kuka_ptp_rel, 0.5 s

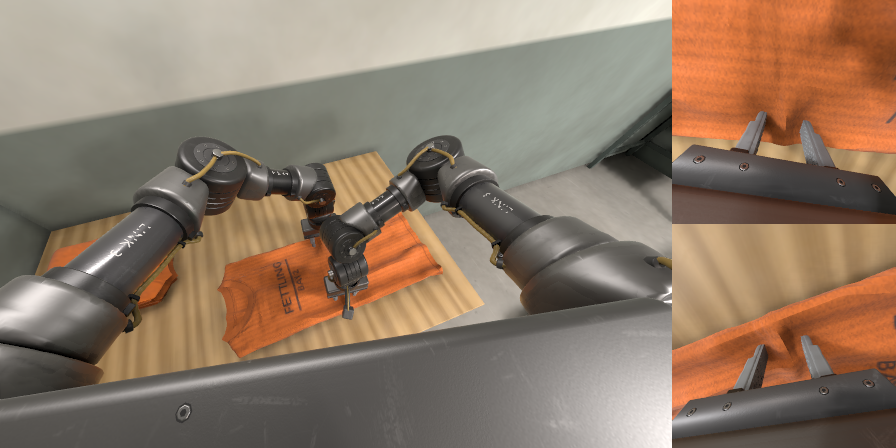R joints 74 4 -120 111 -67 -26 10, 326 -65 16, 1 0 -100, -11 99 0, 48. L joints 80 -11 -126 63 -55 6 -5, 515 -17 16, 0 0 -100, -11 99 0, 47. Torso joints 824. Base. Head -8 56. Camera 119 -10 708, 55 -8 -83, -14 -99 0

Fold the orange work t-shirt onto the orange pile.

R: PTP_REL {A1 -0.08, A2 0.08, A3 -0.04, A4 0.04, A5 0.08, A6 -0.20, A7 -0.12}
R: GRIP(42.0)
L: PTP_REL {A1 0.01, A2 0.10, A3 0.04, A4 0.14, A5 0.05, A6 -0.10, A7 0.01}
L: GRIP(41.9)
